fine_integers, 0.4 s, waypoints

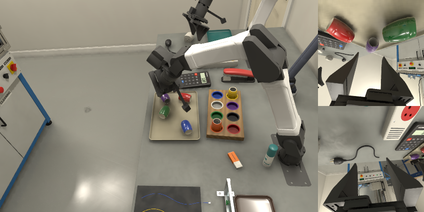R 338 -328 121, 47 23 -85, -35 94 6, 75. L 474 42 71, 29 -58 -76, 89 45 0, 60. Camera 393 754 707, 12 -70 -70, -99 -7 -10
33777,-32811,12081,-4380,25682,2088,7500,47373,4188,7065,13154,21287,-4855,6015

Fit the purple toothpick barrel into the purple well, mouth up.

33775,-32805,12078,-4383,25682,2089,7500,47904,3320,5355,13206,21242,-4867,6013
